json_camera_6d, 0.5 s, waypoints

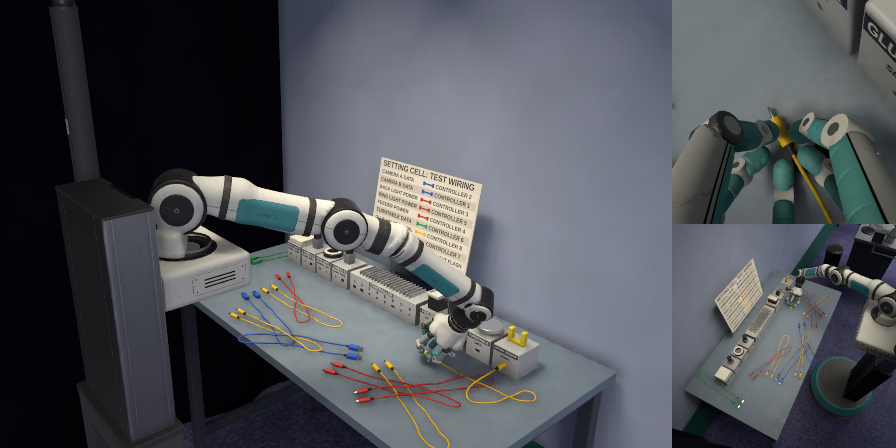R 253 339 1706, -37 58 73, 48 79 -38, 24, tips 0 -20 146, 19 -6 147, 12 16 147, -12 16 147, -19 -6 147. Base. Camera 1748, 0 -94 -34
{"arm": {"position": [0.253, 0.339, 1.706], "rotation": [0.792, -0.208, 0.573, 0.483, 0.788, -0.381], "gripper": 0.024, "thumb": [0.000, -0.020, 0.146], "index": [0.019, -0.006, 0.147], "middle": [0.012, 0.016, 0.147], "ring": [-0.012, 0.016, 0.147], "little": [-0.019, -0.006, 0.147]}, "base": [0.000, 0.000, 0.000]}

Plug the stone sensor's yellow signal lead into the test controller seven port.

{"arm": {"position": [0.252, 0.345, 1.711], "rotation": [0.792, -0.214, 0.571, 0.484, 0.791, -0.375], "gripper": 0.025, "thumb": [0.000, -0.020, 0.146], "index": [0.018, -0.006, 0.147], "middle": [0.012, 0.016, 0.147], "ring": [-0.012, 0.017, 0.147], "little": [-0.018, -0.006, 0.147]}, "base": [0.000, 0.000, 0.000]}
